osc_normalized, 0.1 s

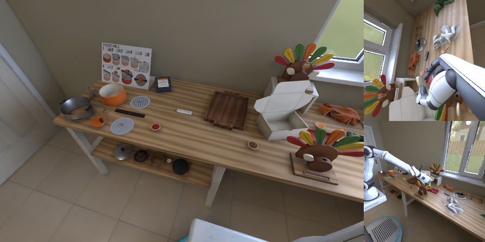R 645 -410 1140, 87 41 -27, 18 -78 -60, 14, tips 25 41 155, 25 89 157, 9 64 89, -14 61 80, -31 59 73. Base. Camera 18 177 1600, 66 19 -72, 28 -96 0

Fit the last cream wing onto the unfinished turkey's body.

[-0.081, -0.058, -0.109, 0.054, 0.011, -0.061, 1.00, 0.000, 0.000, 0.000, 0.000, 0.000, 0.000, 0.000, 0.000, 0.000, 0.000, 0.000, 0.000, 0.000, 0.000, 0.000, 0.000, 0.000, 0.000]
